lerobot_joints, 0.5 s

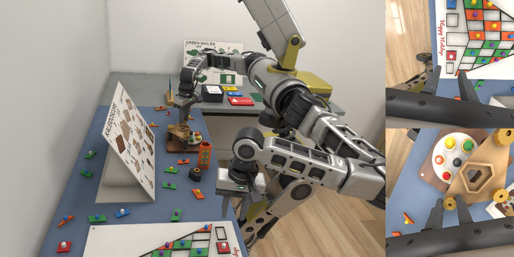R joints 74 58 -83 127 -101 90 110, 344 -203 86, 0 0 -100, 66 75 0, 24. L joints 106 102 -101 126 -90 96 -77, 280 416 152, 0 0 -100, 98 -21 0, 35. Torso joints 372. Base. Camera 489 899 675, -15 -86 -49, -99 12 9
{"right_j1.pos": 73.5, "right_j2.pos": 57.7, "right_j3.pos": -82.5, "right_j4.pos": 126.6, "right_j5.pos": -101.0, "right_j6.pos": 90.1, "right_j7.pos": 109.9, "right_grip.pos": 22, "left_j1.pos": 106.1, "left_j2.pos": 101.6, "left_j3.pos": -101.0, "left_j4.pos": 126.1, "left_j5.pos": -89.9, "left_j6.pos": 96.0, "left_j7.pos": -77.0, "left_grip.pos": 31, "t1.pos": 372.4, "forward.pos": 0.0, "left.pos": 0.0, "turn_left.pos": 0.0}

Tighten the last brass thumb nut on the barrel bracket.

{"right_j1.pos": 73.4, "right_j2.pos": 57.7, "right_j3.pos": -82.4, "right_j4.pos": 126.6, "right_j5.pos": -101.0, "right_j6.pos": 90.2, "right_j7.pos": 112.3, "right_grip.pos": 36, "left_j1.pos": 106.1, "left_j2.pos": 101.6, "left_j3.pos": -101.0, "left_j4.pos": 126.1, "left_j5.pos": -89.9, "left_j6.pos": 96.0, "left_j7.pos": -77.0, "left_grip.pos": 31, "t1.pos": 372.4, "forward.pos": -0.1, "left.pos": 0.0, "turn_left.pos": 0.0}
